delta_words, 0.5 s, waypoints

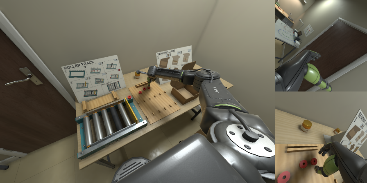R 107 552 615, 0 100 0, 21 0 98, 42, tips 15 18 125, 24 75 126, 6 76 125, -10 40 66, -21 39 59. L -464 6 96, -30 -3 95, 95 2 30, 96, tips 15 12 123, 21 -106 124, 4 -106 125, -13 -107 122, -28 -104 102. Base. Head -26 47. Camera 627, 0 73 68, 100 0 0

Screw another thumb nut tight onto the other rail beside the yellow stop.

R left 2 down 45 away 1 tipaway 0 open 1t500500500m500500500r500500500l501500500 L right 0 tipaway 0t500500500i500500500m500500500r500500500l500500500 B500500500
